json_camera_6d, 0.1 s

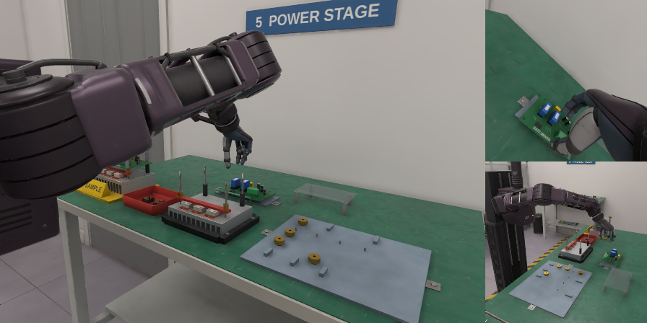R -23 2 876, -2 97 24, 56 -18 81, 42, tips 12 12 104, 20 66 105, 5 67 105, -9 34 55, -18 33 50. Base. Camera 324, 2 -97 -24
{"arm": {"position": [-0.023, 0.002, 0.876], "rotation": [-0.828, -0.151, 0.540, 0.560, -0.182, 0.808], "gripper": 0.042, "thumb": [0.012, 0.012, 0.104], "index": [0.020, 0.066, 0.105], "middle": [0.005, 0.067, 0.105], "ring": [-0.009, 0.034, 0.055], "little": [-0.018, 0.033, 0.050]}, "base": [0.000, 0.000, 0.000]}

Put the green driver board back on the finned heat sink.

{"arm": {"position": [-0.001, 0.021, 0.907], "rotation": [-0.828, -0.152, 0.540, 0.561, -0.191, 0.806], "gripper": 0.042, "thumb": [0.012, 0.012, 0.104], "index": [0.019, 0.066, 0.105], "middle": [0.005, 0.067, 0.105], "ring": [-0.009, 0.034, 0.055], "little": [-0.018, 0.033, 0.050]}, "base": [0.000, 0.000, 0.000]}
